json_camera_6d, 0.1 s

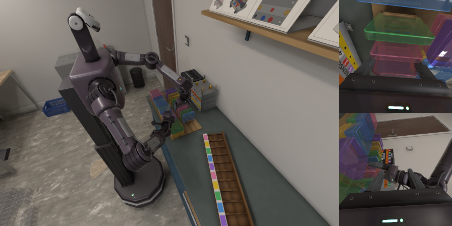R 5 -22 1110, 17 -68 71, -10 -73 -68, 60. L 104 -57 1297, -4 45 89, -92 34 -21, 98. Base. Camera 943, -10 -73 -68
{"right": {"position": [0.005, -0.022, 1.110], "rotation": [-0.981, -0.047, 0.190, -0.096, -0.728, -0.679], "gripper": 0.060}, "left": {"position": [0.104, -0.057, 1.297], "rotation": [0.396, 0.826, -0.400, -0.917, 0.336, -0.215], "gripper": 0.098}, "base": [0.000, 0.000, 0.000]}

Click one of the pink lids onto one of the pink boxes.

{"right": {"position": [0.005, -0.023, 1.110], "rotation": [-0.981, -0.047, 0.190, -0.097, -0.728, -0.678], "gripper": 0.060}, "left": {"position": [0.100, -0.089, 1.268], "rotation": [0.397, 0.825, -0.403, -0.917, 0.335, -0.217], "gripper": 0.089}, "base": [0.000, 0.000, 0.000]}
